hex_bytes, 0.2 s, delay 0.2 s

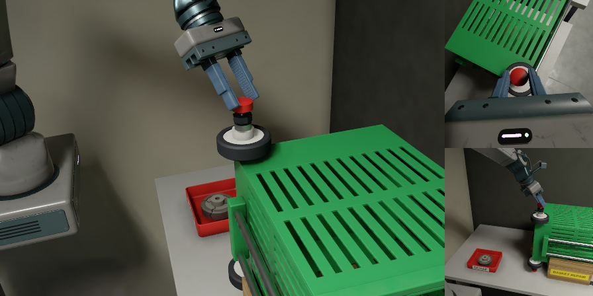R 11 251 638, 40 82 -42, -72 -1 -70, 33. Base. Camera 691, -3 47 88, 100 7 0

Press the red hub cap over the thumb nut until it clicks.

7FC801809800800800C95800800800
